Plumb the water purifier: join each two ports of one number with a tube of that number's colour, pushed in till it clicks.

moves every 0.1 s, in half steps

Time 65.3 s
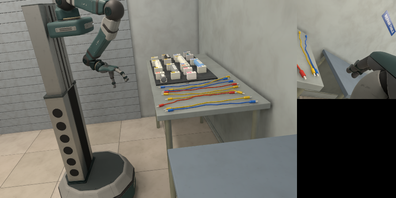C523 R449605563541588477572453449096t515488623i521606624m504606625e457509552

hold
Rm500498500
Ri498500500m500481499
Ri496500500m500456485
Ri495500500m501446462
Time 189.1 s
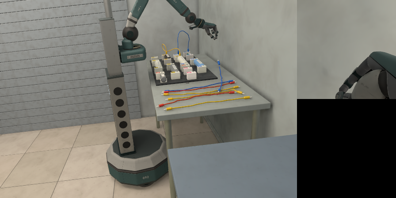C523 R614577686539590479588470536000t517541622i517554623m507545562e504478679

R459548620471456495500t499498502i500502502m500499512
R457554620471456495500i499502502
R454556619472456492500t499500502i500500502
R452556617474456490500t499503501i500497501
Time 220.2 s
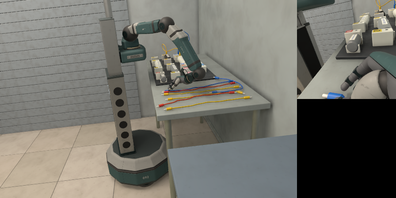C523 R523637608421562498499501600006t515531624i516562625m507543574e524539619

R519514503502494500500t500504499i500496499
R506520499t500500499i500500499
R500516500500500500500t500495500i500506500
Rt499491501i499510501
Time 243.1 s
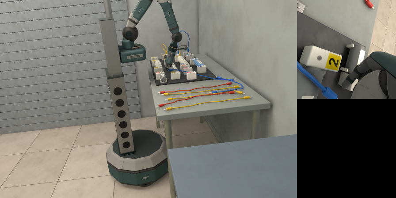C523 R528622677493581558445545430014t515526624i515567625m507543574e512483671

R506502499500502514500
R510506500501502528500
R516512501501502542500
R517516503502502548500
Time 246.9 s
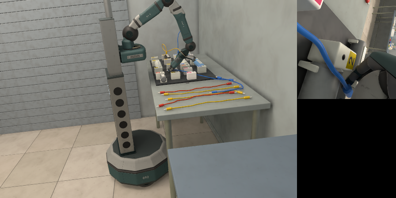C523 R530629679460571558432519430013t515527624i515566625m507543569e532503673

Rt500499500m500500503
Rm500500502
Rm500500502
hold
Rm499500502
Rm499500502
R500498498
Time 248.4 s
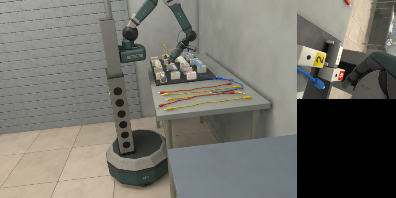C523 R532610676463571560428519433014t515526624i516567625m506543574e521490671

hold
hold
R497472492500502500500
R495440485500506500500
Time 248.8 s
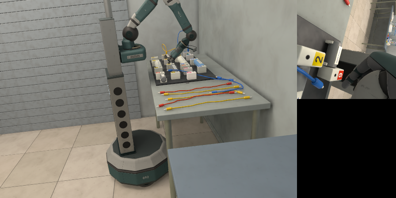C523 R532609676463571560428519433014t515526624i516567625m506543574e520489670

R494410477500510500500
R493396471500512502500
R490396461500516502500
R488406449500522502500
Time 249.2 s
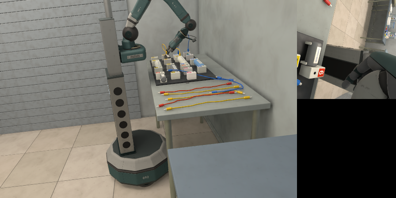C523 R530589670469571563422519440014t515526624i516567625m506543574e506479668

R483434432500528500500
R481462422500532500500
R482484424500532502500
R486496435500526502500
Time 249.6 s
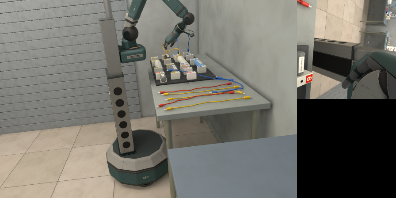C523 R527579655483571568411520458014t515526624i516567625m506543574e498476661

R492502463500516502500
R498502488
hold
hold
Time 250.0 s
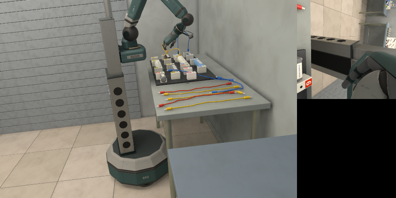C523 R526579650488571570408519465014t515526624i516567625m506543574e497477658

R504500524496488490500
R506500550495476479500
R506506574493466469500
R507518582494460464500
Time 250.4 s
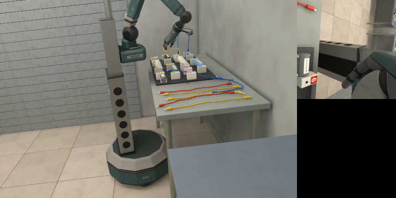C523 R527580659487574565417529451014t515526624i516567625m506543574e492473665

R508550572497462468500
R505580554498470474500
R503596534499482482500
R501598520500488488500
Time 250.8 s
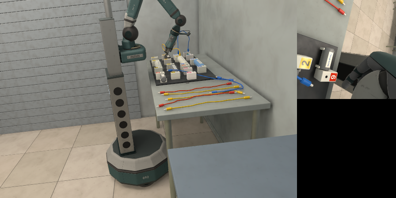C523 R528594671487578561437541434014t515526624i516567625m506543574e493473671

R500598512501492492500
R502594510499494494500
R502588510499496494500
R502576510499496494500
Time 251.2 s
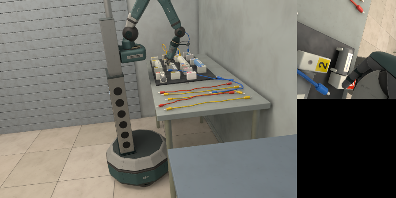C523 R529613673487579561442544431014t515526624i516567625m506543574e507480669

R499546506
hold
hold
R500500500
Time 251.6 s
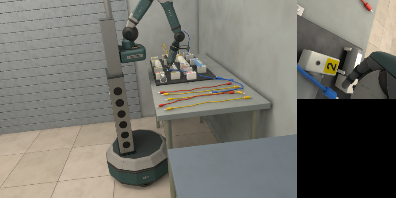C523 R529619674488579560443544431014t515526624i516567625m506543574e512483669

R502504502
R503516506502494498500
R506530509503488495500
R508534511504488497500
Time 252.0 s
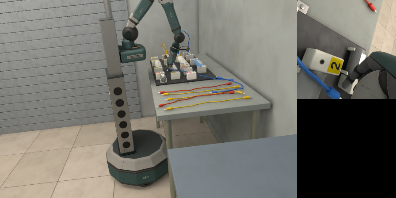C523 R529622675487578561447546429014t515526624i516567625m506543574e514485670

R508528511502492498500
R505516507
R502506502500498500500
hold
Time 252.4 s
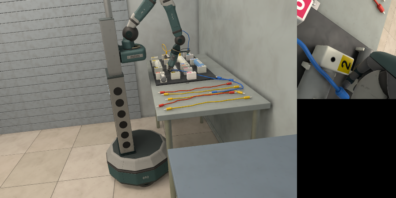C523 R530626677485578561450547427014t515526624i515568625m506543574e518488671

Rt501503500i500496500
Ri500497500
Rt501507499i501493499m500500498
Rt501510498i502489497m501500497
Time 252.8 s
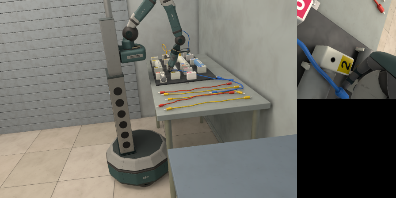C523 R530626676485578561450547427009t516530624i515566625m506543573e518488670

Rm501500497
Rt500506498i501493498m500500497
R502502500m500500497
Rm500500497
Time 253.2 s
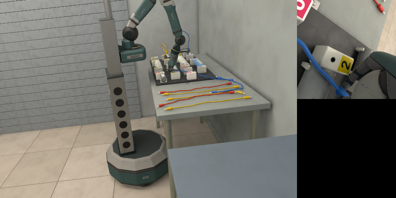C523 R530626677485578561450547427003t516534623i516560624m507543569e518488670

Rm500500497
R500502500t500506499m500500497
Rm500500497
hold
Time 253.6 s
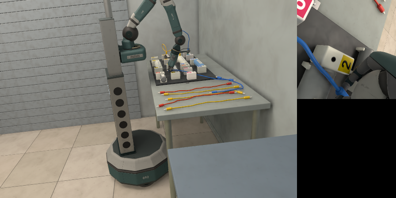C523 R530626677485578561450547427003t516534623i516560624m507543565e518488671

Rt500507498i501494499m500501498
hold
hold
Rt500507498i501492498m500501499
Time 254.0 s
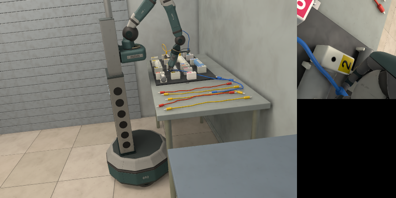C523 R530627677485578561450547427003t516534623i516560625m507544563e518488671

hold
hold
R498478498500500498500t500506499i501494499
R499454504501496496500t500505499i501495499
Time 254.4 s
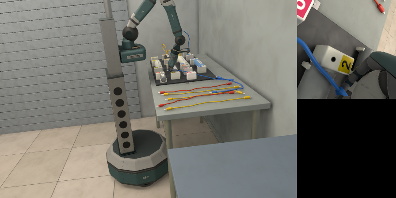C523 R530625677485578561450547427003t516534623i516560625m507545563e517487671

R508434535502480488500
R519430570502464477500t500506499i501493498
R527434591503454469500
R527442591506452465500t500508498i501491497
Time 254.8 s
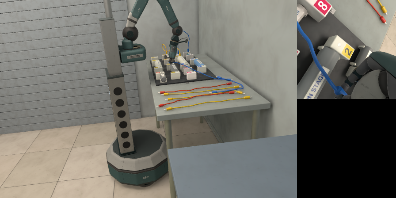C523 R533612689484580558474553420003t516535624i516560625m507545563e502477679

R525454581510452462500t500509497i502490497
R524464575512456460500t500511496i502488496
R522472571511458458500t499512496i502487496
R522478571513460453500t500513495i503485494
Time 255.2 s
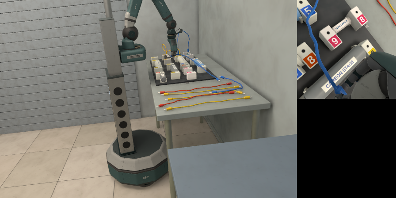C523 R538604706487580559516560422002t517536624i516560625m507545563e489471684

R526482571514462451500t500514495i503484494
R530486574514464451500
R545490578514466451500t500515495
R559494580514468449500
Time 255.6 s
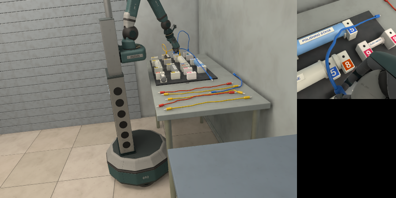C523 R545601721498577564554555436001t517536624i516560625m507545563e485471686

R581500578514472447500
R597506575514478447500
R611512571514482447500
R616514564512486449500
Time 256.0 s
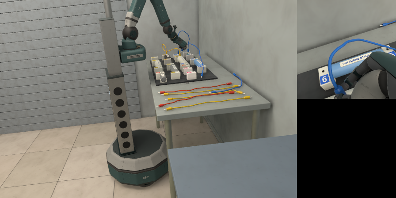C523 R564601736512569571581535453001t517536624i516560625m507545563e499477694

R613520559511490454500
R606530552510492460500
R581546540505494471500
R557558525503498481500
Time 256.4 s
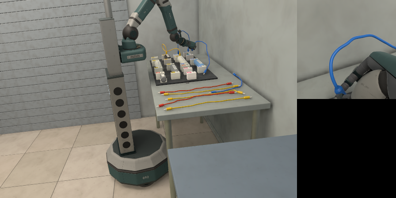C523 R585606748524560576591514460001t517536624i516560625m507545563e516491703

R534562513
R523556504501500496500
R512536500t499512496i501486495
Rt499507498i501491498
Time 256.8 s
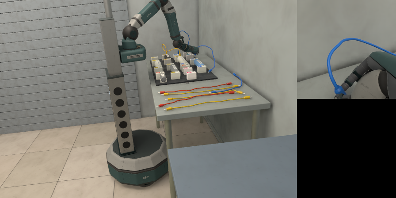C523 R590617750526558577591511461001t517536624i516560625m507545563e524502707

Rt499505498i501493498
hold
hold
R506504499
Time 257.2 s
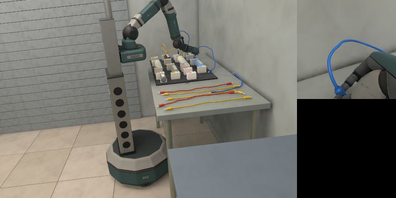C523 R590617750527558577591511460003t516535624i516560625m507545563e525502707

R512506500500502500500
R512508502
R508506501
R504506499
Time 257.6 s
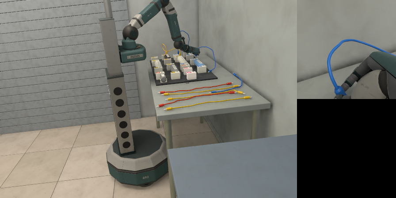C523 R592618750527558577591511460003t516535624i516560625m507545563e526504707

R502508500
R500510500
R500510498
R497506496497498496500
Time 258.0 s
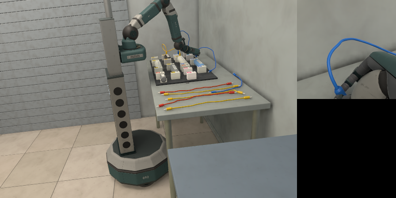C523 R593620750527558577591511460003t516535624i516560625m507545563e527505708

R495504497497496492500
R495502497496496490500
R495504495496496490500
R495504495496496490500t498507498
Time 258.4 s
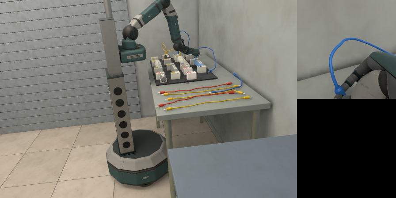C523 R592621750528558576592505462002t517535624i516560625m507545563e527507708

R493504495494496491500
R493502497494496491500t498509498i501490497
R493504497496496490500t499511497i502488496
Rt499512496i502487495
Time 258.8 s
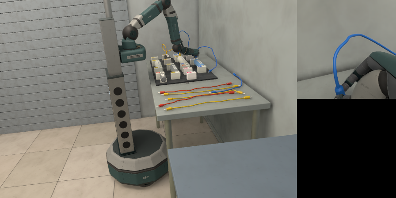C523 R591621749530559575594497465002t516535624i516560625m507545563e528508708

Rt500513496i503485495
R500502500498500500500t500515495i503484494
hold
hold
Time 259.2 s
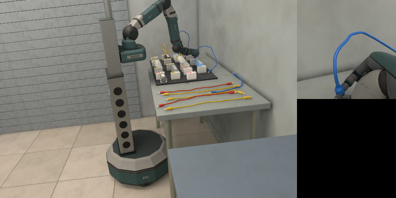C523 R591621749530559575594496465002t516536624i516559625m507545563e528508708

hold
R496504499496496488500t500518493i503481492
R493506497493492479500t502528487i505472486
R494510499493494483500t502529487i505471486
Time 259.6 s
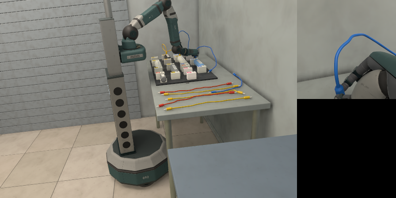C523 R590621748533558574594488468001t517536624i517559625m507545563e529510709

R498514500i505471485
R500516500
R500518498
R500522500
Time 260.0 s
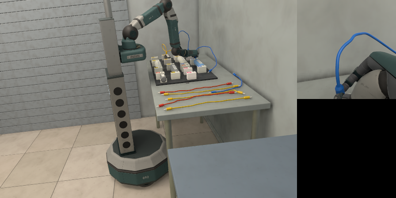C523 R590623748534558574594485469000t518537624i516559625m507545563e531513710

R500524500
R498518500
hold
Rt498527487
